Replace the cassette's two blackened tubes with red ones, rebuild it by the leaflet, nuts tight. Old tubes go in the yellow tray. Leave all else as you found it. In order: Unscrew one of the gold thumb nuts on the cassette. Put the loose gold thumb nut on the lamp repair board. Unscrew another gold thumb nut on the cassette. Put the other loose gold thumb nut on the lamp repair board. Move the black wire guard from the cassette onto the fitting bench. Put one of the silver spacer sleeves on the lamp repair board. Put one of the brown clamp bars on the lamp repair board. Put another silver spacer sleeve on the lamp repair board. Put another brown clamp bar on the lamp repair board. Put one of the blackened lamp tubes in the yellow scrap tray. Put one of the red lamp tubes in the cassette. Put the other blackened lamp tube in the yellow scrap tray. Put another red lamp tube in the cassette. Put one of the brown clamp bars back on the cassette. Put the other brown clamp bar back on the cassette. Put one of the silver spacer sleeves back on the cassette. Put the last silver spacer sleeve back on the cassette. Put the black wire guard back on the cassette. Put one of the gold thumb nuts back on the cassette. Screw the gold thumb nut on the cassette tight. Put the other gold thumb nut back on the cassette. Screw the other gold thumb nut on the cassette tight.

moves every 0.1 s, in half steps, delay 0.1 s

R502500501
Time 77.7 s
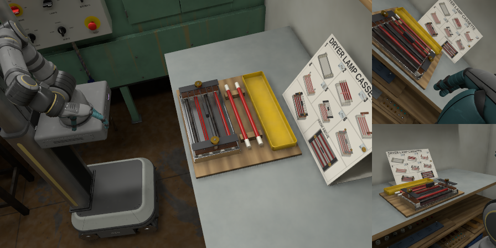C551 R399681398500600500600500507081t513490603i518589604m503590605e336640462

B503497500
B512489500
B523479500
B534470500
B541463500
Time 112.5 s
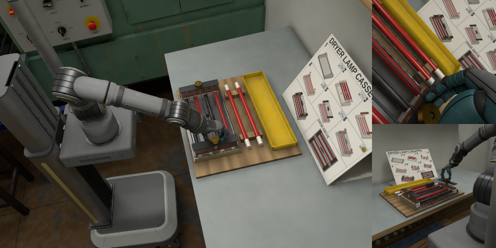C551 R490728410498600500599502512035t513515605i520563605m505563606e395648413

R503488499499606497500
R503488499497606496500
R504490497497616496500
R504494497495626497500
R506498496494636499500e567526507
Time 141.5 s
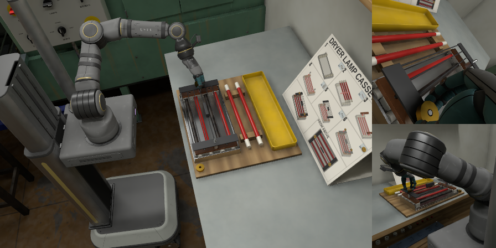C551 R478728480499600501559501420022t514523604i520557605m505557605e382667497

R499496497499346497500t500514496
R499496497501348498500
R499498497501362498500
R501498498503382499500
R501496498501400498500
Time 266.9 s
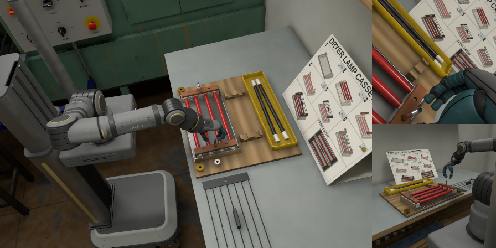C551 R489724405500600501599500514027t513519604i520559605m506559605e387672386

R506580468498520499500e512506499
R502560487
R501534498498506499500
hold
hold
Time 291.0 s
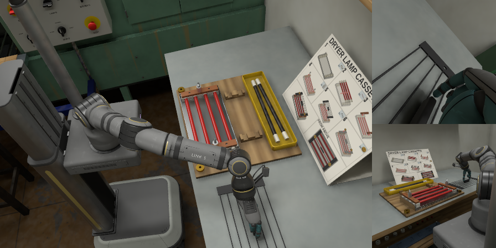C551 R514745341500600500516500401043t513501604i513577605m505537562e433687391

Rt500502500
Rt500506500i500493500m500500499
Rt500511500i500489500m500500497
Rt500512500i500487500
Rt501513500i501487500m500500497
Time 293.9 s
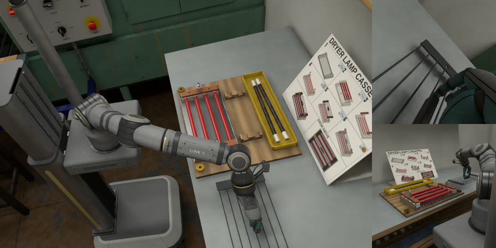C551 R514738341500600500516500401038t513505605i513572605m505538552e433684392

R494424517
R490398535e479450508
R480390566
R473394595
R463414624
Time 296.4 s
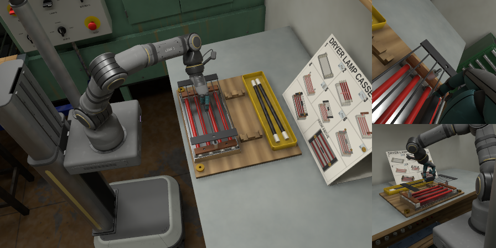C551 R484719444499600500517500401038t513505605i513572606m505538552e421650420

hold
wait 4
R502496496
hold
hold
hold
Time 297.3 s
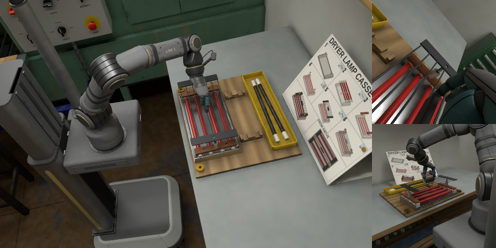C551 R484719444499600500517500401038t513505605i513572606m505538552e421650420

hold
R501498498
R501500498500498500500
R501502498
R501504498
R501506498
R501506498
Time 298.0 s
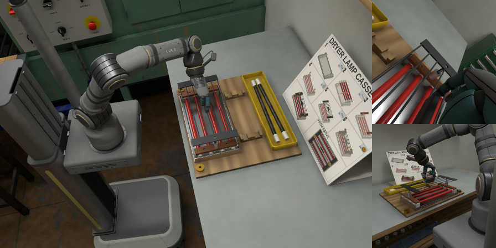C551 R484720444499600500517500402038t513505605i513572606m505538552e421650420

R501506498
R500506500
R500508500
R498510499
R498512499
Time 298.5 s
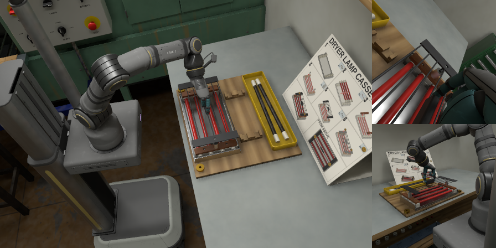C551 R484722444499600500517500402038t513505605i513572606m505538552e422651420

R501512498
R501510498
R501510498
R500512500
R500512500
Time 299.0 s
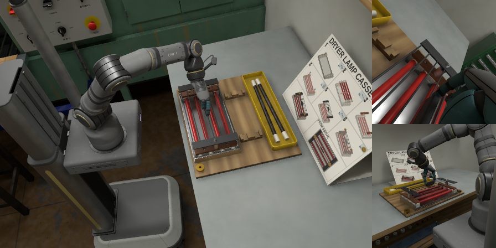C551 R484725444499600500518500402038t513505605i513572606m505538552e423651419

R500510500
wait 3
Rt500506500i500493500
Rt499500500i500499500
Rt500499500i500501500
R501494498t500499500i500502500
R501482498t500498500i500502500
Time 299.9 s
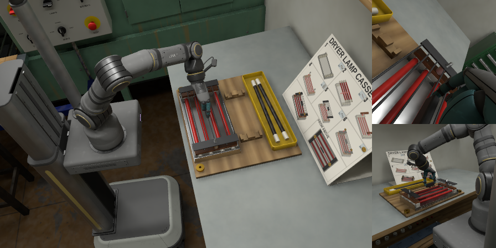C551 R484727444500600500517500402040t512503605i513574605m505538552e424652419

R501468498t500497500i500502500
R500462500t500492500i500509500m500499504e485492499
R500464500t500488499i500513499m500498506e487492498
R500474500i500510498m500499507
Rm500500505
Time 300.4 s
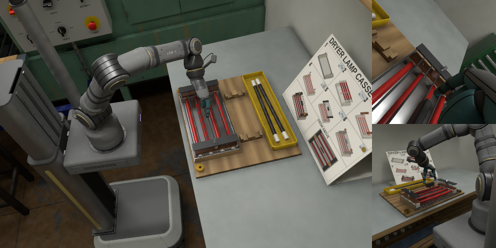C551 R484722444500600500518500402053t512495605i513584605m505536556e422651420

Rm500501504
hold
hold
hold
Ri501503499m500500504
Ri504503499m499503519
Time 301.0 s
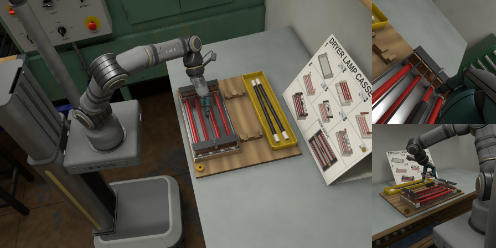C551 R484720444500600500518500402059t512490603i513586605m505537562e421650420

Ri506503499m499522536
Ri506503500m500544537
Rm501547522
Rm501532506
Rm501515500
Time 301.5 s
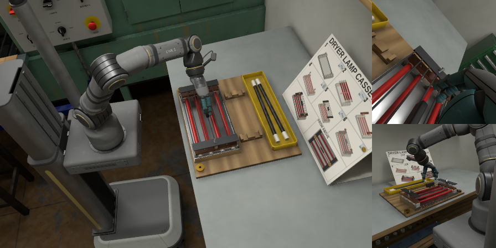C551 R484720444500600500518500402081t512490603i520589604m505584606e421650420

hold
hold
R497492483501472498500t500507501i500494501m500498499
R495482464501444498500t500512501i500488501m500492499
R489478439501428498500t500515501i500485501m500488500
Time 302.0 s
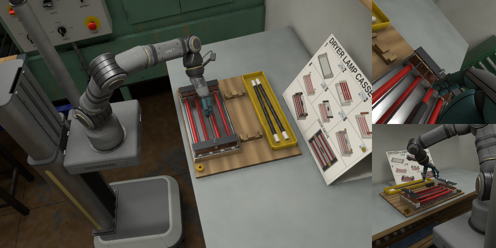C551 R484720443500600500523500403080t513494604i520585605m505588605e420650419

R486484422500426500500t500512500i500487500m500487500e380462474
R481492409499430502500t500512500i500488500m500487500e396492429
R480496387499424502500t500506500i500495500m500488500e399530373
R475496365500418500500t500507500i500495500m500495500e386566338
R472500348499412497500t500504500m500495500e368596334
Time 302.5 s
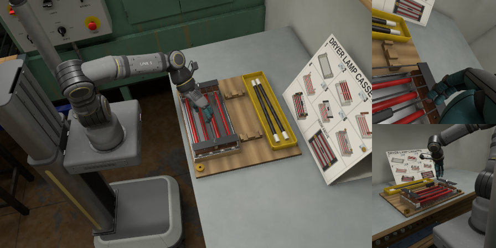C551 R481718427498600501567502426045t513511605i520568605m505568605e400644410

R471514345500408496500t500502500i500498500m500499500
R473544355498406495500t500506499i500497499m500496499
R478576373499404497500t500499500i500499500m500499500
R484600406499404497500t500504500i500497500m500498500
R491608440498408499500t500498500i500500501
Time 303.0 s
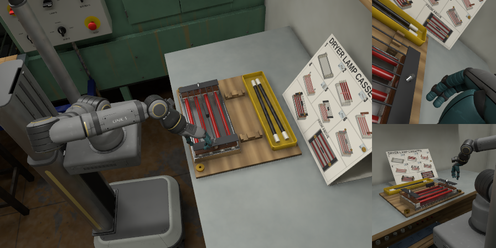C551 R476724400500600501598501480036t513515604i520564605m505565605e377666382

R494596471498430499500t500499500e488608455
R499576488498458499500i500501500
R499548497498480499500
hold
hold
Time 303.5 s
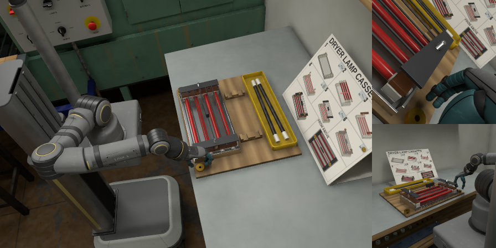C551 R475740394500600500598500517036t512515604i520564605m505564605e373686372

hold
R502500501
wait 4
R502500501
hold
hold
R504508502
R504518502
R504528500
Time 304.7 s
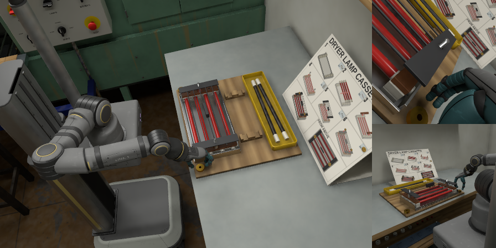C551 R475741394500600500598500517037t512515604i520564605m505564605e373686372

R502532501t500503500i500497500m500498500
R502526501t500505500i500495500m500496500
R502516501i500495500m500496500
Rt500504500i500495500m500496500
Rt500504500i500495500m500496500
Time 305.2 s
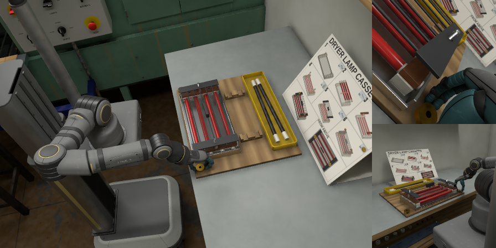C551 R475746394500600500598500517027t513519604i520558605m505559605e374687372

Rt500499500i500495500m500496500
Ri500499500m500496500
Rt500503499i500498499m500499500
R500498500500498500500t501511498i499496499m500499499
R500484500500486500500t502517496i499493498m500496498
R502464501500470500500
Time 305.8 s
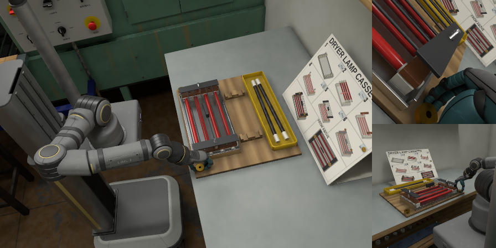C551 R475746394500600500598500518024t512520604i520556605m505557605e374687372

R504440502500448500500i499491498m500494498e510540489
R505424503500428500500e529548485
R506414505502414501500t501514496e545546484
R507412508502408501500t502515496i498490497m499494498e570532487
R512412512502406501500e584520491
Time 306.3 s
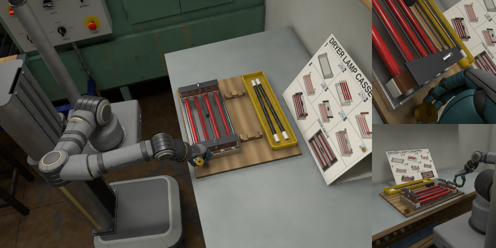C551 R476734394500600500584500554022t512522604i521556606m506556605e380694369

R517414519500406500500
R527420528500406500500
R536432537500406500500
R548452549500406500500
R555476557500408500500e643494543
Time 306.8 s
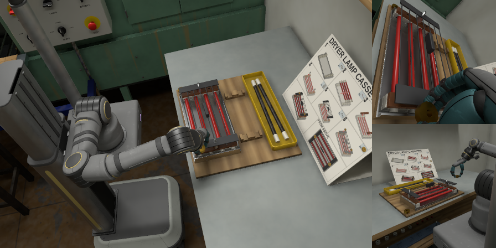C551 R479720398500600500542500591022t512521604i520556606m505556605e396694370

R557498558500408500500
R551516555500412500500
R537530539500432500500e587494550
R522536524500454500500e551496533
R509528509
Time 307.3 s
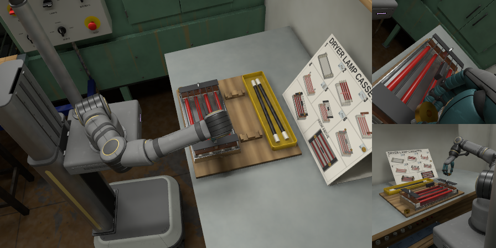C551 R490719409500600500480500598022t512521604i520556606m505556605e424693381

hold
hold
R500502500
hold
hold
hold
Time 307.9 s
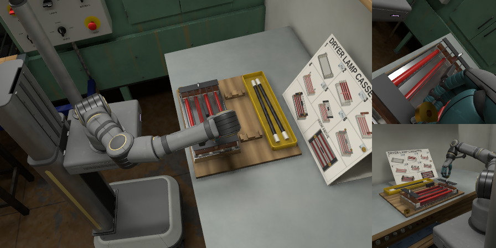C551 R490722409500600500473500596022t512521604i520556606m505556605e425693381

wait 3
R498500499
R498502499502500505500
R500504500
R500506500
R501508503
R499508502
R500508500
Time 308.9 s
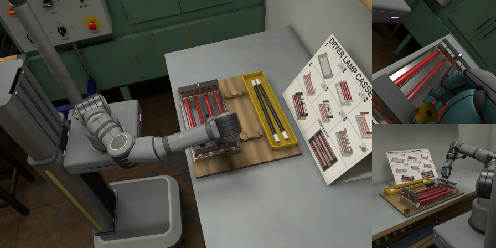C551 R490723409498600501473498596022t512521604i520556606m505556605e425694382

R500510500
R500510500
R500512500
R500512500
R500512500
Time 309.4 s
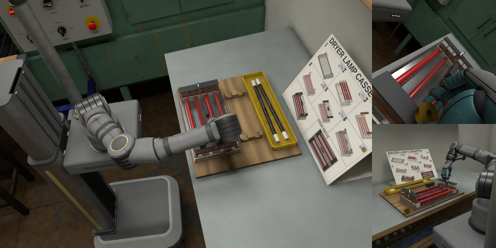C551 R490726409498600501473498596022t512521604i520556606m505556605e425695381

R500510500
hold
hold
R500498500
hold
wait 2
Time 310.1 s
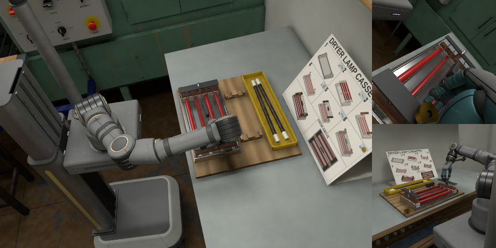C551 R490727409498600501473498596022t512521604i520556605m505556605e425695381

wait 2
R498500499499522497500
R498500499497550496500
R498500499495590496500
R500498500497620496500e385482448
R500498500499642497500
R500498500501650498500e370444472
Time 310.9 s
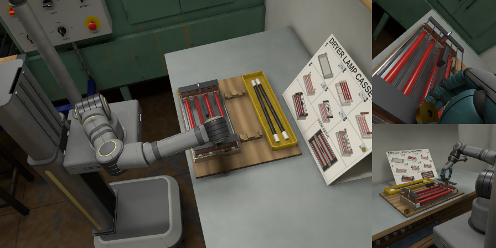C551 R490727409500600499510501600022t511522604i520556605m505556605e415693376

R500498500503654499500
R500498500504654497500t502514496e400374528
R500496500504654497500
R500496500502654496500e463308620
R502496501501654498500
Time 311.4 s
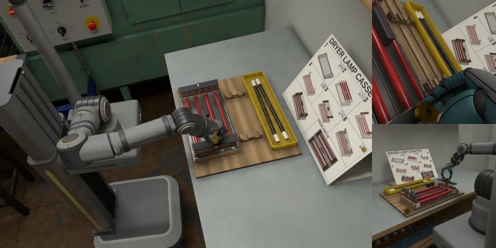C551 R490727409499600499590502544022t512522604i520556606m505556605e393675375

R502498501501654498500
R502498501499654497500e558380687
R501496498497656496500
R501496498497656496500e590484580
R502496496497656496500
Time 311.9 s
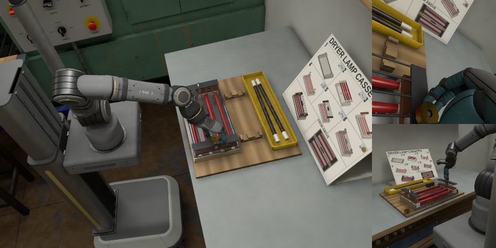C551 R490727410498600501584502446021t511522604i520556605m505556604e399645407

R501498498496656498500e616544502
R501500498496656500500
R500500500496656503500t504515497m501496499
R500500500496652503500e610576506
R498500499498632504500t506516496i499493498
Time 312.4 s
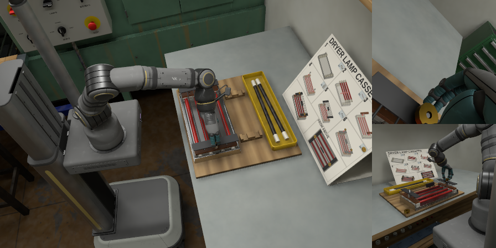C551 R491727409501600501485501401022t510520604i520554605m505555605e424655411

R498502499498606504500t505512497i499494498m500497498e566552516
R500500500498570504500t502504499i500498499m500499499
R500500500499540502500t500499500i500501500m500501500e524512520
Rt500499500
Rt500498500i499502500m500502500
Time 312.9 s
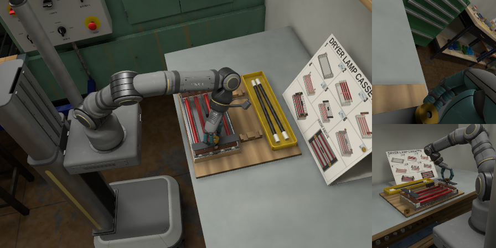C551 R490727409500600500433500426024t510519604i521555605m505556604e432661413

Rt501498500i500502500m500502500
Rt501495500i500507500m500505500
Rt502496500m500505500
Rt502498500
R500500500500496500500t502500500
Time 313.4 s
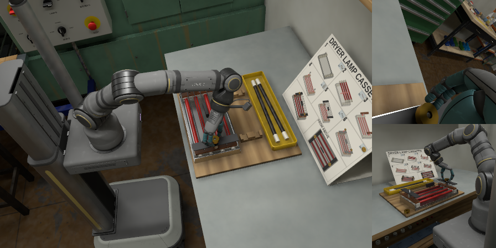C551 R490727409500600500431500427034t510515604i520561605m506561605e432661414

R499500502500476500500t501501500m500501501
R499500502500450500500t501501500
R499498502500416500500
R499498502500390500500e430444502
R500496500500374500500
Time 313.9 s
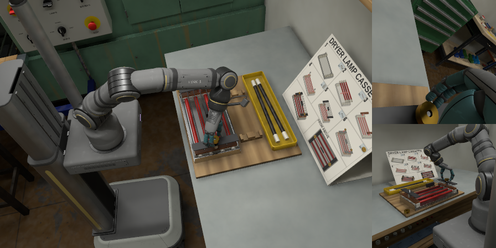C551 R490727409500600500448500415035t512515604i520563605m506563606e429657415

R500496500500366500500
R498494499500362500500
R497494501500360500500e389442529
R497496501500360500500
R497496501500360500500
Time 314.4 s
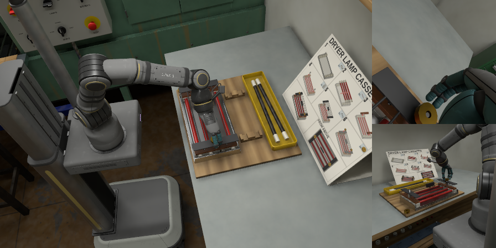C551 R490726409500600501533501406035t513515604i520563605m506563606e410645417

R497500501500362500500e427478514
R501500498501362498500
R504498497500364496500
R505494494503366495500
R505492494503366495500
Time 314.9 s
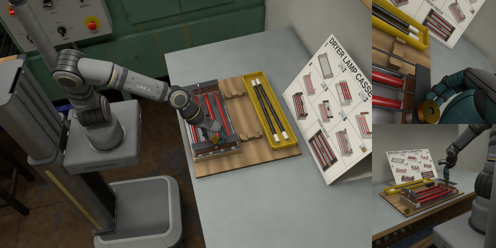C551 R489727410497600500596503471036t513515604i520563605m506564606e396642414

R505494494503364495500
R503500495504362497500e518698331
R502504496503360499500
R501506498502360501500
R503506499502360501500
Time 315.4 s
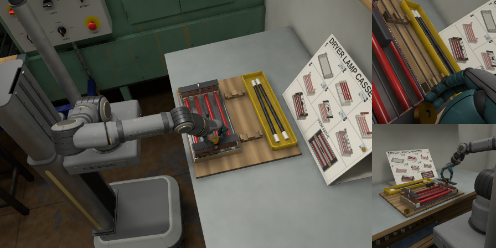C551 R490726409500600499582501557035t513515604i520563605m506563606e394672377

R502504501502358501500e617586505
R501502503502360501500t500502500i500498500m500497500
R499502502502376501500t500505500i500495500m500494499
R499500502501400503500m500494500
R499498502499452502500t500504500i500495500m500495500
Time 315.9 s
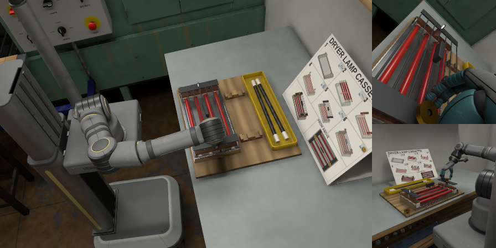C551 R490727409501600500503500600031t513517604i520561605m506561605e415689376

R500498500499508502500t500504500i500495500m499500500e495502497
R500498500499568502500t500499500i500495500m500501500e440490472
R500498500500612500500t500502499i499499499m500497499
R500498500500638500500t501509498i499497499m500494498e376454463
R500498500500650500500t502515496i499494498m500492497
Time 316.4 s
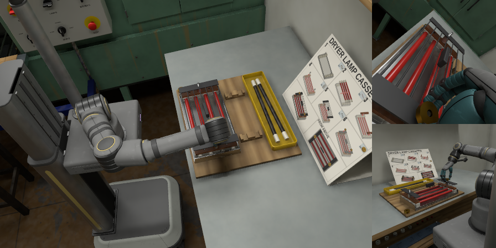C551 R490727409500600499517501599025t512520604i520557605m505558605e409687375

R500498500501654498500i499493498m500492497
R500498500501654498500
R500496500502650496500t501513497
R500496500504644497500e467316650
R500496500504640497500e501328695
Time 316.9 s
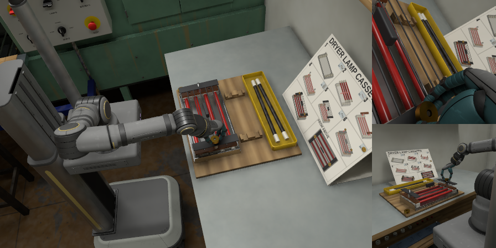C551 R490727409499600498593502538022t513522604i520556605m506557605e392660386

R499498502501636498500
R498498499500636500500t501511497e544402716
R500496500498640499500t502513496m499492497
R501496498497644496500m499491497e559490572
R501496498495650496500t502512497i499493498
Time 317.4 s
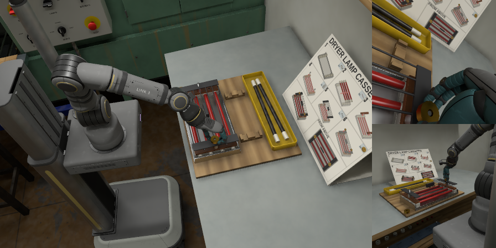C551 R490727410497600501591503458022t512523604i520557605m505558605e398642417

R501498498495654496500i499492498
R501500498494656499500
R501500498496656500500e622566471
R498500499496654503500
R498500499498648504500
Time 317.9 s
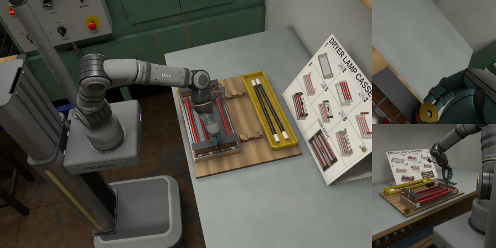C551 R491727409501600501512501401022t512522604i520555605m505556605e415648416

R497502501498628504500
R497500501498600504500t502509498i499497500m500495499
R497500501498562504500t500502500i500499500m500499500
R497500501498534504500t500499500i500501500m500501500
Rt500499500
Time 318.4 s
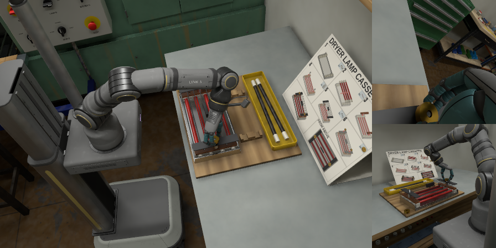C551 R490727409501600500434500425024t512520605i521556605m505557606e432660415

Rt500498500i500502500m500502500
R500500500t500498500i500502500m500503500
Rt500496500i500505500m500505500
hold
hold
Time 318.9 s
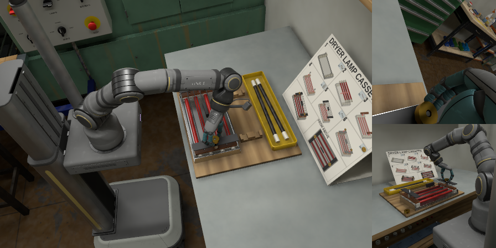C551 R490727409500600499431499427032t512517605i521560605m505562605e432661415

R500500500502476501500i499502500
R500500500502450501500
R500500500501416498500
R500498500501390498500t501500500e428440502
R498496499500372500500
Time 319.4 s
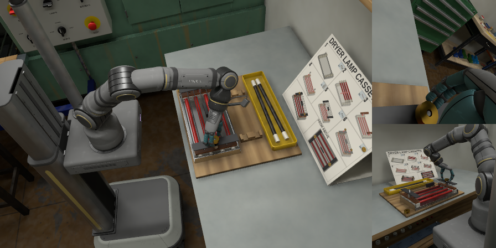C551 R490727410500600500447500415035t512515605i520563605m505563605e429657416

R498496499500364500500
R498494499500362500500
R498494499500362500500
R497494501500360500500e395454539
R497496501500362500500
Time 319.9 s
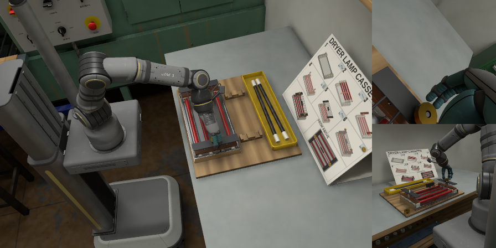C551 R490727409500600501533501405035t513515605i520563605m505563605e410645419

R497498501500364500500
R501500498501368498500e448496473
R504500497502370496500
R507496494503370495500
R507492494503368495500
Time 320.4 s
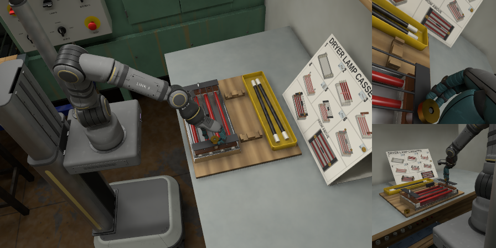C551 R489727410497600500595503468035t513515605i520563605m505563605e397641419

R505492494503366495500
R503496493502364496500e504686309
R503502495504362497500
R502506496503360499500
R501506498503358499500
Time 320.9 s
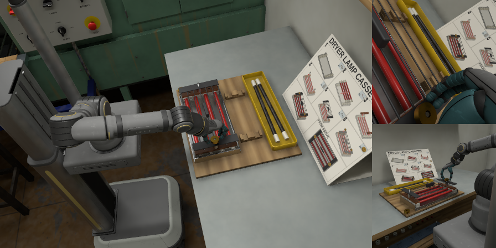C551 R490726409500600499584501554035t513515605i520563605m505563605e394668380

R502506501502358501500
R501504503502360501500t500501500i500499500m500498500
R501502503501372503500t500505500i500495500m500495500e620548537
R498500504499392502500m500495500
R499500502499440502500t500505500i500495500m500495500
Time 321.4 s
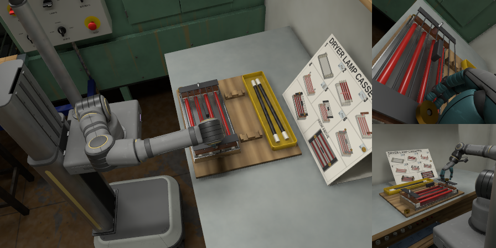C551 R490727409501600500507500600032t513517605i520562605m505561606e414687377

R499500502499496502500t500504500i500495500m500494500
R500500500499558502500t499500500i500495500m500497500
R500498500500604500500t500502499i500499500e407472463
R501498498500634500500t501508498i500498499m500496498
R501498498500650500500t502514497i499496499m500493497
